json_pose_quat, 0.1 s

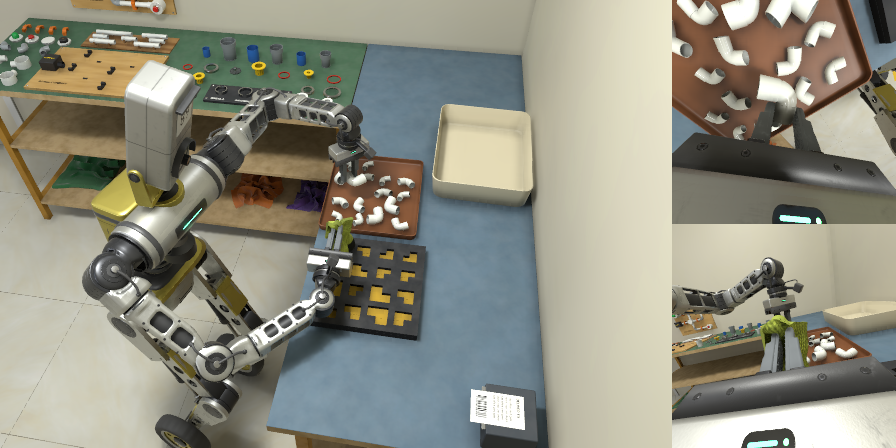R 382 222 159, -25 94 21, 97 26 0, 6. L 292 486 99, 0 -1 -100, -54 -84 1, 26. Base. Camera 855 -704 1292, -31 61 -73, 90 44 -2
{"right": {"position": [0.382, 0.222, 0.159], "rotation": [0.616, -0.382, -0.500, -0.474], "gripper": 0.006}, "left": {"position": [0.292, 0.486, 0.099], "rotation": [0.005, 0.959, -0.282, 0.003], "gripper": 0.026}, "base": [0.000, 0.000, 0.000]}

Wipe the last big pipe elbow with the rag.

{"right": {"position": [0.382, 0.222, 0.158], "gripper": 0.004}, "left": {"position": [0.284, 0.505, 0.068], "rotation": [-0.001, 0.979, -0.206, 0.001], "gripper": 0.000}}
